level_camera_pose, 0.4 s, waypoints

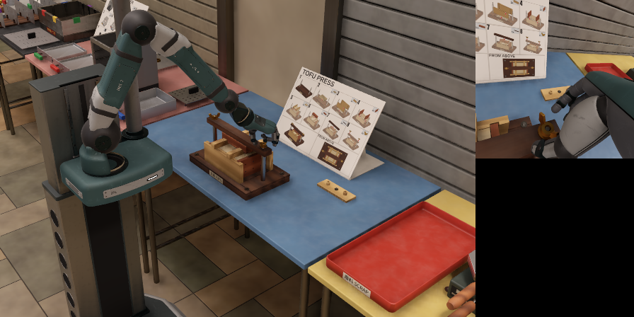R 87 964 1740, 5 93 36, 99 0 -14, 31, tips 15 15 125, 15 79 126, 6 44 74. Base. Camera 1965, 0 51 86, 100 1 0
R522741685505593536599500486031t500500500i500500500m500500500 B500500500

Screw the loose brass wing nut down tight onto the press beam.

R530740691499597524600500503031
